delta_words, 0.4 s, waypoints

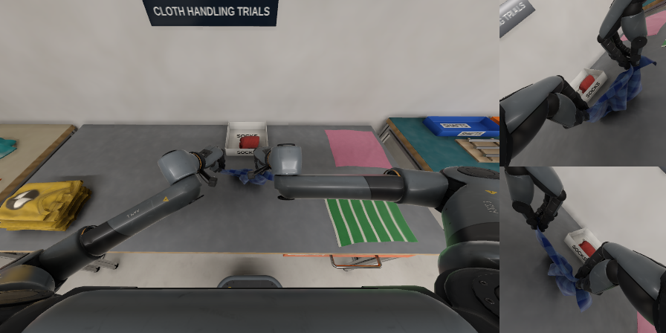R 40 497 374, -2 100 7, -29 -7 96, 0, tips 15 38 124, 24 50 125, 6 51 126, -13 48 121. L -110 496 382, 9 98 19, -37 21 -91, 0, tips 16 -41 123, 24 -50 125, 6 -46 124, -13 -47 121. Base. Head 0 52. Camera 1461, 0 79 62, 100 0 0

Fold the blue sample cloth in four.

R left 1 down 25 near 39 tipnear 3 tipright 1t507540479i498479489m500485492r500500500 L left 1 down 26 near 40 tipnear 1 tipleft 1t506465481i498524488m500510494r499500500 B500500500 E500500
